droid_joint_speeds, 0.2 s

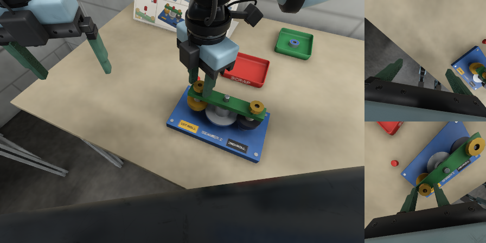R joints 150 25 -110 108 -67 77 138, 456 -81 122, 0 -1 -100, -88 -47 0, 41. L joints 140 39 -88 108 -72 98 -110, 469 165 185, 0 0 -100, 0 -100 0, 110. Torso joints 340. Camera 202 -8 403, 50 -6 -86, -13 -99 0

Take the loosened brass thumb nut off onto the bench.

[0.13, -0.06, -0.18, -0.01, 0.12, -0.15, 1.03, 0.83, -0.01, 0.00, -0.01, 0.01, -0.01, -0.01, 0.00, 0.00, 0.007]
